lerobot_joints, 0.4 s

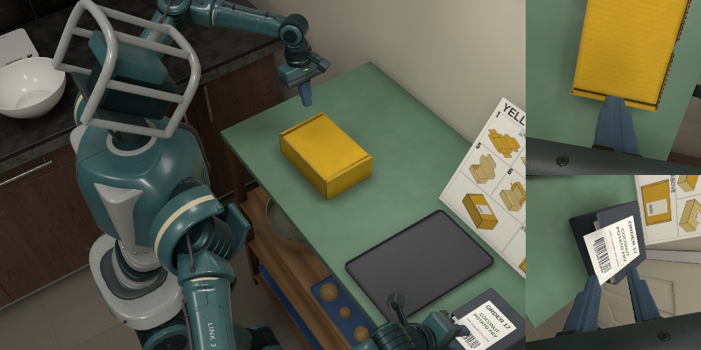R joints 117 121 -117 110 81 -43 -97, 381 -569 133, 76 -4 -65, 65 -2 76, 30. L joints 106 34 -107 87 110 -75 -40, 516 135 163, 1 -17 -98, -100 -1 -1, 0. Torso joints 380. Base. Camera -128 -897 1243, 29 61 -74, 85 -52 -10
{"right_j1.pos": 117.0, "right_j2.pos": 120.5, "right_j3.pos": -116.7, "right_j4.pos": 110.5, "right_j5.pos": 81.3, "right_j6.pos": -42.7, "right_j7.pos": -97.1, "right_grip.pos": 27, "left_j1.pos": 105.6, "left_j2.pos": 34.3, "left_j3.pos": -106.9, "left_j4.pos": 87.3, "left_j5.pos": 109.5, "left_j6.pos": -74.8, "left_j7.pos": -40.4, "left_grip.pos": 0, "t1.pos": 380.0, "forward.pos": 0.0, "left.pos": 0.0, "turn_left.pos": 0.0}

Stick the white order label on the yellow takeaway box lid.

{"right_j1.pos": 116.1, "right_j2.pos": 120.5, "right_j3.pos": -121.6, "right_j4.pos": 109.6, "right_j5.pos": 81.0, "right_j6.pos": -37.2, "right_j7.pos": -98.8, "right_grip.pos": 27, "left_j1.pos": 105.5, "left_j2.pos": 34.3, "left_j3.pos": -106.9, "left_j4.pos": 87.3, "left_j5.pos": 109.5, "left_j6.pos": -74.8, "left_j7.pos": -40.3, "left_grip.pos": 1, "t1.pos": 379.9, "forward.pos": 0.0, "left.pos": 0.0, "turn_left.pos": 0.0}
